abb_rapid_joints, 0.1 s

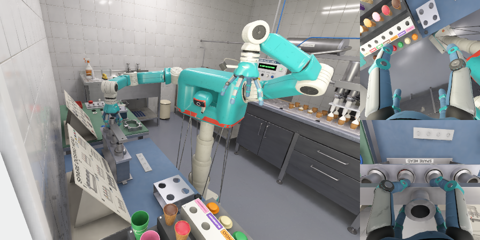R joints 65 57 -58 83 83 -91 10, 527 -331 277, 0 1 -100, 90 45 1, 55, tips 0 -34 123, 34 0 123, 0 34 123, -35 0 123. L joints 100 77 -59 100 -63 115 -37, 392 321 571, 0 0 -100, 0 -100 0, 126, tips 0 73 123, 73 0 123, 0 -73 123, -73 0 123. Torso joints 554. Base. Camera 1037 540 736, -73 -56 -39, -63 77 8
T_ROB_R: MoveAbsJ [65.0,57.3,-57.9,82.8,83.0,-91.2,10.3], vmax, fine, tool0;
T_ROB_R: g_MoveTo 55.1;
T_ROB_R: Set_thumb [0.0,-34.1,122.5];
T_ROB_R: Set_index [34.4,0.0,122.6];
T_ROB_R: Set_middle [0.0,34.4,122.6];
T_ROB_R: Set_ring [-34.5,0.0,122.6];
T_ROB_L: MoveAbsJ [99.7,77.4,-58.7,99.6,-63.1,114.8,-37.5], vmax, fine, tool0;
T_ROB_L: g_MoveTo 126.1;
T_ROB_L: Set_thumb [0.0,72.7,123.1];
T_ROB_L: Set_index [72.8,0.0,123.1];
T_ROB_L: Set_middle [0.0,-72.8,123.1];
T_ROB_L: Set_ring [-72.8,0.0,123.1];
Set_torso [554.4];
Set_base [0.0,0.0,0.0];

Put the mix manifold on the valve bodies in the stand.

T_ROB_R: MoveAbsJ [64.6,57.3,-57.8,83.1,82.7,-90.9,10.5], vmax, fine, tool0;
T_ROB_R: g_MoveTo 40.4;
T_ROB_R: Set_thumb [0.0,-6.8,110.4];
T_ROB_R: Set_index [-3.1,0.0,103.4];
T_ROB_R: Set_middle [0.0,-3.0,103.9];
T_ROB_R: Set_ring [3.2,0.0,103.3];
T_ROB_L: MoveAbsJ [99.7,77.6,-58.6,99.9,-63.0,114.7,-37.4], vmax, fine, tool0;
Set_base [-0.1,0.0,0.0];
